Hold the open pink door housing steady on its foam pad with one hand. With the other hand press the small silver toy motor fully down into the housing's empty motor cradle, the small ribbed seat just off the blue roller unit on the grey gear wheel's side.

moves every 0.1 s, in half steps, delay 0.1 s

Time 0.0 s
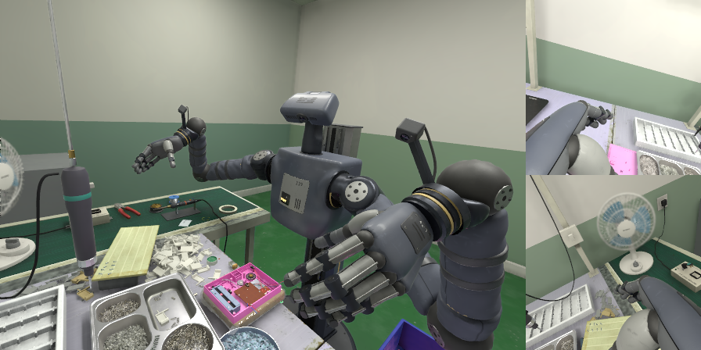C515 R416547440507560420400510499096t515488623i521606624m504606625r487607622l472604602e433576533 L517543317427561531545509589096t515512623i521394624m504394625r487393622l472396602e595589339

hold
Rm500498500
Ri498500500m500481499r500489501l500498501
Ri496500500m500456485r500458494l502476507
Ri495500500m502444462r502436467l506446496
Rm502458456r503448447l507438468
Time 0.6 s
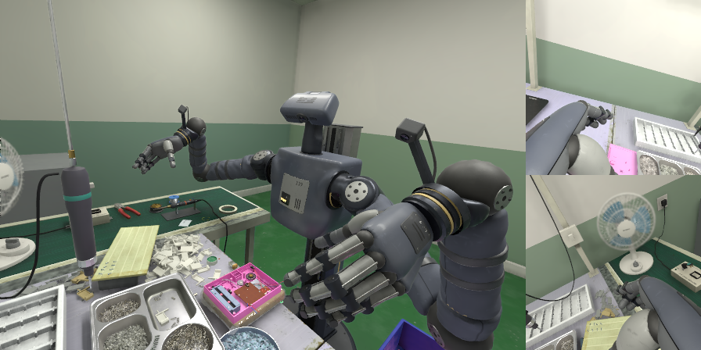C515 R416547440507560420400510499081t515488623i517606624m504562610r488564614l474578609e433576533 L517543317427561531545509589096t515512623i521394624m504394625r487393622l472396602e595589339

Ri498500500m502481468r502475456l504461454
Rl502488462
Rm500499493l500500484
Rm500500495r500501495l501500495
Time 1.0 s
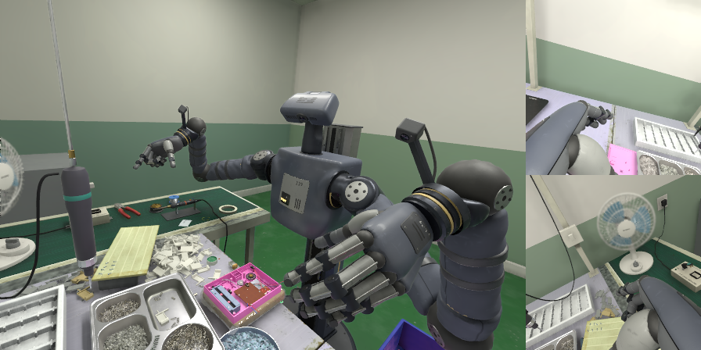C515 R416547440507560420400510499071t515488623i516605624m506543578r490539571l479539562e433576533 L517543317427561531545509589096t515512623i521394624m504394625r487393622l472396602e595589339

R500496500r500500498 L500496500
R500488500r500500498e500488500 L500488500e500488500
R500478500r500500498l500501499e501478501 L500478500e500478500
R501468501r500500498e501468501 L501468501e499468501
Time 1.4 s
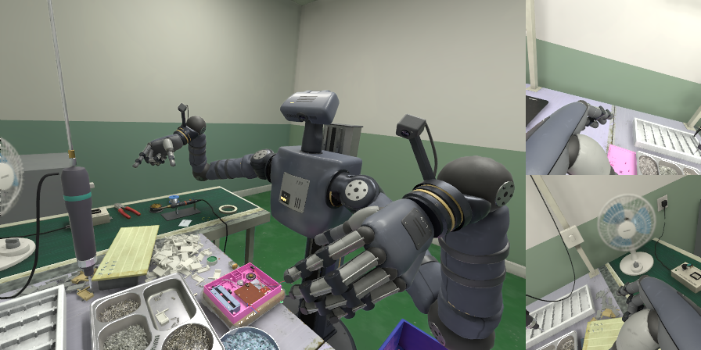C515 R416543440507560420400510499072t515488623i516605624m506544574r490539567l479539560e433573533 L517539317427561531545509589096t515512623i521394624m504394625r487393622l472396602e595586339

R501460501r500501499e500460500 L501460501e500460500
R500450500r500501499e497454497 L500450500e501450496
R500452500e496456496 L500452500e501452496
R500458500e497460497 L500458500e500458497
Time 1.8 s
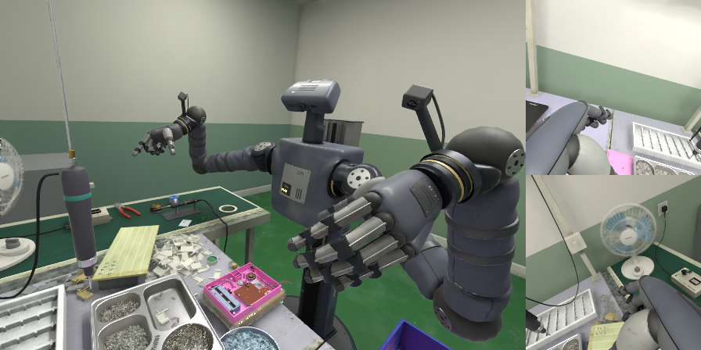C515 R416533440507560420400510499072t515488623i516605624m506544574r490540566l479539560e432564532 L517529317427561531545509589096t515512623i521394624m504394625r487393622l472396602e595576339

R500464500e500464500 L500464500e500464500
R500462500e500464500 L500462500e500462500
R500462500e500464500 L500462500e499464501
R499462501e500462500 L500462500e499462501
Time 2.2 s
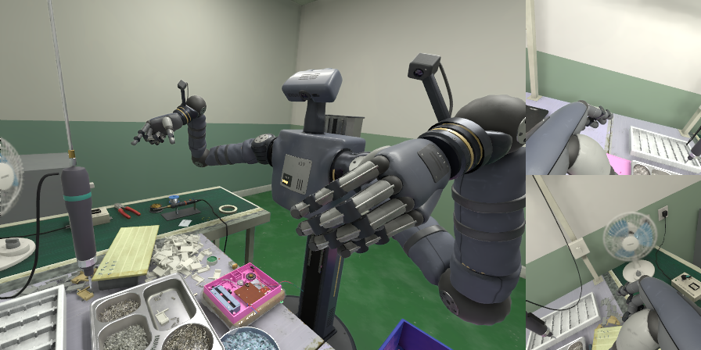C515 R416526440507560420400510499072t515488623i516605624m506544574r490540566l479539560e432555532 L517521317427561531545509589096t515512623i521394624m504394625r487393622l472396602e595568338

R500462500e501462501 L500462500e500462500
R500460500e500460500 L500460500e500460500
R500462500e501460501 L500462500e501462501
R500462500e501460501 L500462500e501462501
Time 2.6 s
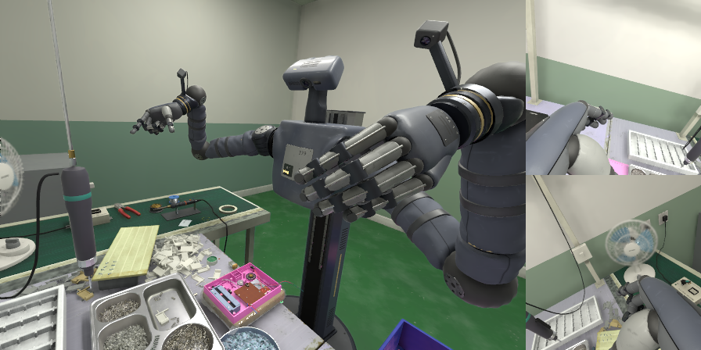C515 R416517440507560420400510499072t515488623i516605624m506544574r490540566l479539560e432547532 L517513317427561531545509589096t515512623i521394624m504394625r487393622l472396602e595559339

R500460500e501460501 L500460500e500462500
R500458500e500458500 L500458500e499458499
R500460500e500460500 L500460500e500460500
R500462500e500462500 L500462500e500462500
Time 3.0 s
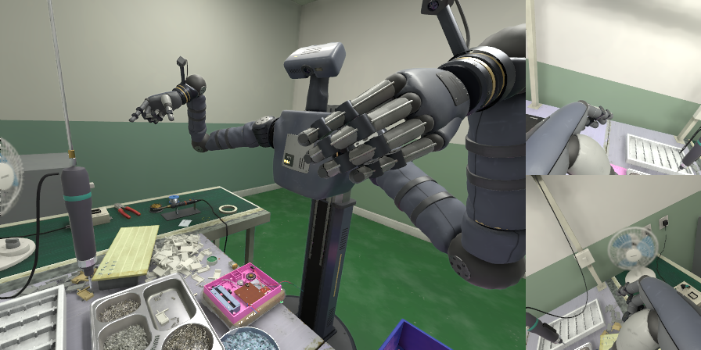C515 R416507440507560420400510499072t515488623i516605624m506544574r490540566l479539560e432538532 L517503317427561531545509589096t515512623i521394624m504394625r487393622l472396602e595550339

R501462501e500464500 L501462501e500464500
R501464501e501464501 L500464500e500464500
R500464500e501464501 L500464500e499464501
R500468500e504466504 L500470500e499468504
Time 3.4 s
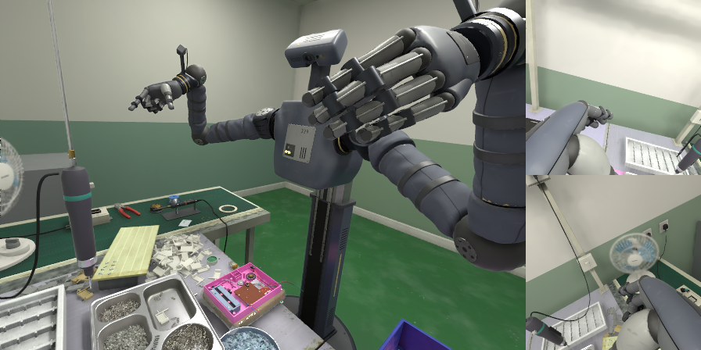C515 R416500440507560420400510499072t515488623i516605624m506544574r490540566l479539560e432529532 L517496317427561531545509589096t515512623i521394624m504394625r487393622l472396602e595542339

R500478500e504474507 L500478500e500478506
R500490500
hold
L500498500
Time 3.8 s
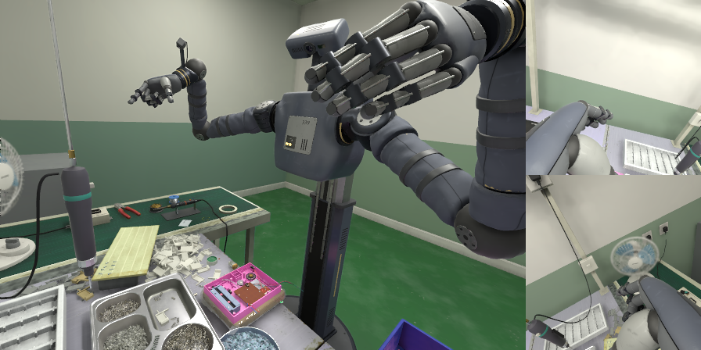C515 R416497440507560420400510499072t515488623i516605624m506544574r490540566l479539560e433526533 L517493317427561531545509589096t515512623i521394624m504394625r487393622l472396602e595540339

hold
hold
R506506497503496503500 L500506506497504500500t500499500i500501500m500502500r500502500l500501501
R513516493506492506500t500504501i500496501 L499516510494508500500t500490501i500510501m500510500r500510500l500507504
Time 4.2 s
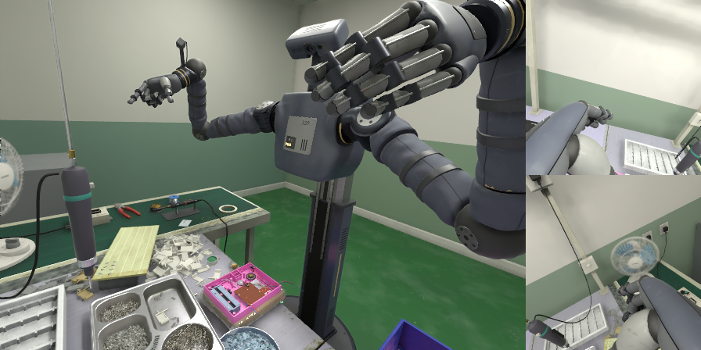C515 R417498440507561421400509498072t515488623i516605624m506544574r490540566l479539560e433526533 L517493317427561532546509588096t515512623i521395624m504394625r487393622l472396602e595540340

R521532484507486510500t500512501i499489501 L496532518489514500500t500489501i500513501m500512500r500512500l500508504
R531544477511480514500t500511501i500488501 L494546528483520500500t500485501i500514501m500512500r500512500l501508504
R538554473516476518500t500513500i500486500 L494558534480524500500t500487500i500512500m500512500r500512500l501509504
R540558472517472520500t500512500i500487500 L493564535480526500500t500488500i500511500m500512500r500512500l500508503
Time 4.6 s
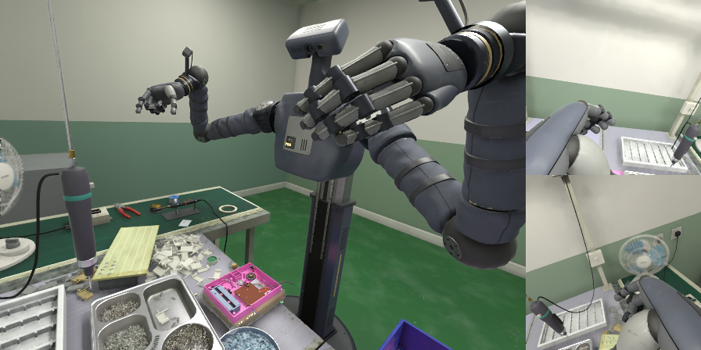C515 R423507435511569428401499484052t515500624i515592625m506544574r490540566l479539560e434529534 L516503323432565534558519579071t515496625i521411626m504409625r488408622l472406607e594550345

R540560469517472520500t500513500i500487500 L493566538479528499500t500488500i500510500m500512500r500512500l500510502
R537558466517472520500t500514500i500487500 L493564538479530499500t500488500i500512500m500512500r500512500l500513501
R527556459517472520500t500512500i500488500 L494564537477530500500t500490500i500512500m500512500r500512500l500511500
R520556455517472517500t500510500i500495500 L493566538477528500500t500491500i500512500m500512500r500512500l500510500
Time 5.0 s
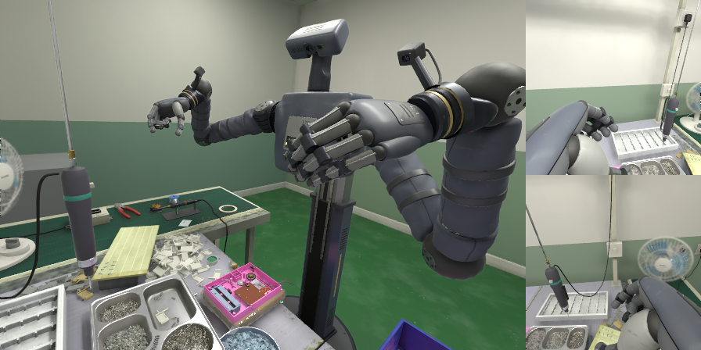C515 R431522427514581443409487460026t515518624i515574625m506543574r490540566l479539560e435533531 L515520332441572537575532558039t515481624i521427626m504426625r488426622l472422610e593561354

R520558452517472517500t500503500i500496500 L493566538479528499500t500491500i500506500m500512500r500512500l500510500
R524560453517472520500t500502500 L493564538479528499500t500491500i500506500m500505500r500505500l500510500
R530562456516472521500t500499500i500499500 L493564538477528500500t500497500i500505500m500505500r500504500l500504500e497534542
R538562459517474520500t501509498i501491498m500500499r500500499l500500499 L493566538477528500500t500496500m500502500l500504500e497532542
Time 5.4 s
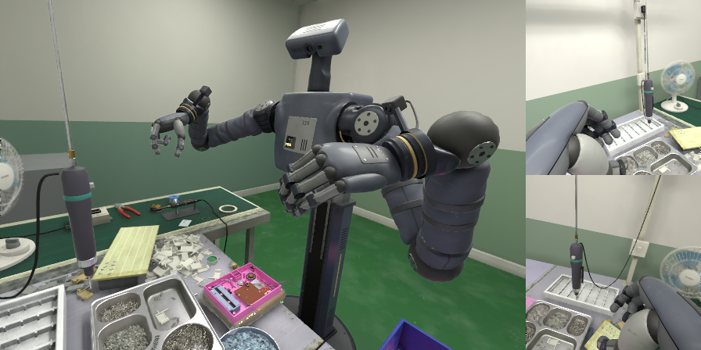C515 R436535418513588455421482441022t515520624i515572625m506543574r490540566l479539560e434538523 L514533340448577536584539538024t515473625i521434626m504434625r488434622l472432610e593570363

R544564462517474520500t500502500i500499500m500500501r501500500l501500500 L494566540479528499500t500497499i500503499r500502500e503526540
R548566466517472520500t500508499i500492499m500500499r500500499l500500499 L494566540479530499500t501489497i500506498m500503499
R554566472516472518500t499497501i499503501m500500501r500500501l500500501 L493564538477530500500t500499500i500499500m500500499
R558564476516472518500t499498501e510530465 L492564540477528500500i500498501m500499500
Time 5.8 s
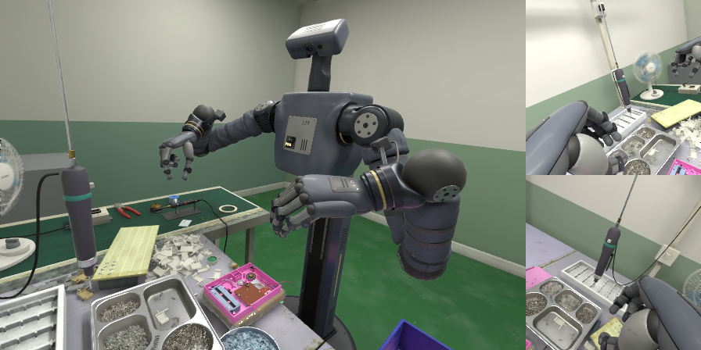C515 R446550411507595469438480424013t515526624i516567625m506543573r490540565l478539559e434543514 L513548348456583533590543511013t516466623i521439624m504437625r488436622l472434610e594575372

R561564481517472520500 L493564541477528500500i500497501m500499501
R562562486517472520500 L494566540477528500500
R564558490517472520500 L494566540480528500500
R561558490517472520500 L494564540479528499500
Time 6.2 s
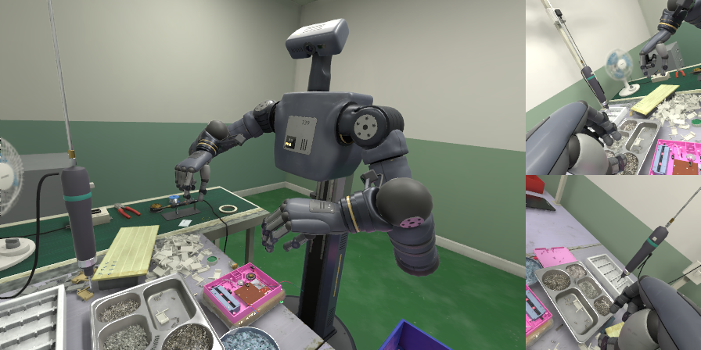C515 R461565408496599484462484409019t515523625i515570625m506543574r490540566l478539560e436549506 L511565358463589527589542481019t515470624i521436625m504436626r488436622l472434610e597578379

R554560483517472520500 L494564540477528500500e506510525
R548562474517472520500 L494566540477528500500e504510527
R545562469516474518500 L493566538477528500500
R545562469516474518500 L494566540479528499500
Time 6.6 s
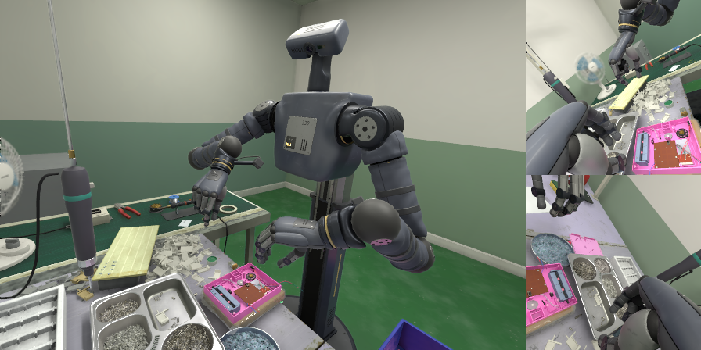C515 R471579403483598495483492402019t515523625i515570625m506543574r490540566l478539560e439552496 L510579367469593518582536456019t515470624i521436625m504436626r488436622l472434610e599580385

R547562470517472520500 L494566540479528499500
R545562472517472520500e504488436 L494564540477528500500
R542558472517474517500e494468432 L494560537480526500500
R537552474514476514500e496464434 L496552533483522500500
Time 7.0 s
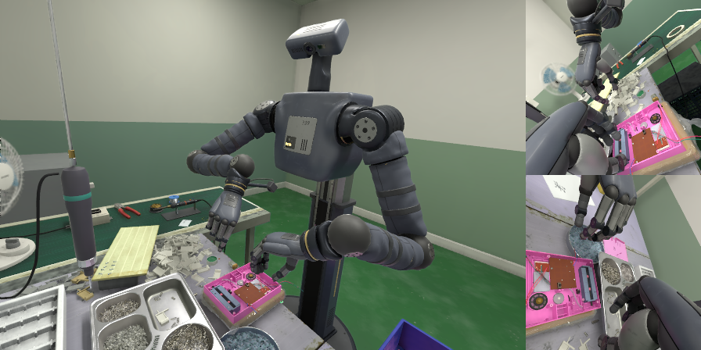C515 R480591397471596502502503400019t515523625i515570625m506543574r490540566l478539560e440550481 L509592374472595511572528437019t515470624i521436625m504436626r488436622l472434610e601580388

R528538483509484511500e498472451 L497536523489516500500
R517522491504490507500e500482469 L499522516493510501500
R507508496
L500502503
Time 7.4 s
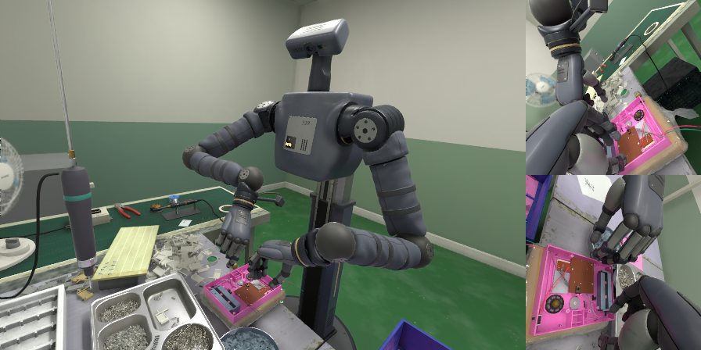C515 R483597395465593504511508401019t515523625i515570625m506543574r490540566l478539560e440546473 L509598377472596507566524429019t515470624i521436625m504436626r488436622l472434610e602580390

R500500500501500499500 L500498500500500500500
hold
hold
R497510497 L497508497
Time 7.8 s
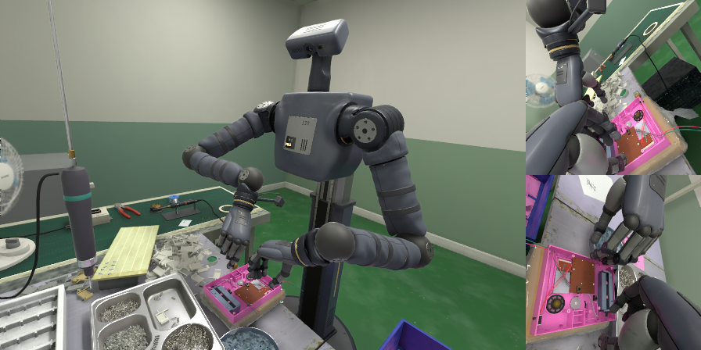C515 R483597394465594505511509401019t515523625i515570625m506543574r490540566l478539560e440546473 L509598377472596507566524429019t515470624i521436625m504436626r488436622l472434610e602580390

R492522494 L494518497
R492528494500498500500 L493524496
R496526496 L493528496500498500500
R499526499 L494526497
